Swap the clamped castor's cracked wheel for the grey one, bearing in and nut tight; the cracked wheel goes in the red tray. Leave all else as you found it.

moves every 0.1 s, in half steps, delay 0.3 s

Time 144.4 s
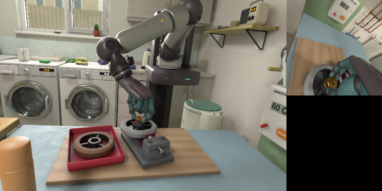C516 R503557387500600500590500457021t515528624i523565625m507564625r490542556l478542551e543466435

R499496502498570499500
R499496502498570499500
R499496502499568502500t501519494r500501500
R500498500499568502500
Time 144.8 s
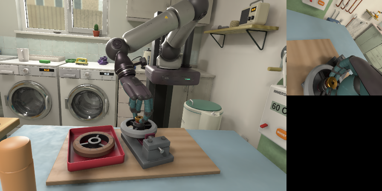C516 R503557387500600500567500426022t515528624i523565625m507564625r490542556l478542551e548461438

R500498500499568502500
R499496502500564500500
R497496500500546500500
hold
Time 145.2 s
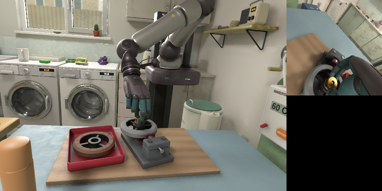C516 R503557387500600500535500406021t513528624i524564625m507564625r490543556l478542551e555457442

R497496500499512502500t507519495
hold
R499500502500498500500
hold
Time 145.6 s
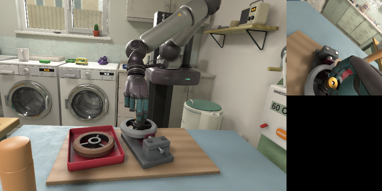C516 R503557387500600500512500401021t511528623i524564625m507565625r490543556l478542551e561455445

hold
R499498502
Rt507519494
Rt508526491i499491497m498486494
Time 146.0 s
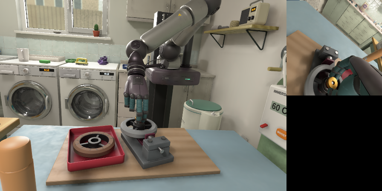C516 R503557387500600500512500401021t512528624i524564625m507565625r490543556l478542551e561455445

R497500497500502500500t509529489i498489496m498484493
R495500496500506500500t509531488i498487496m499483492
R495500496500512500500m500483493
R497498497500516500500i498488496m500484493
R497498497500520500500
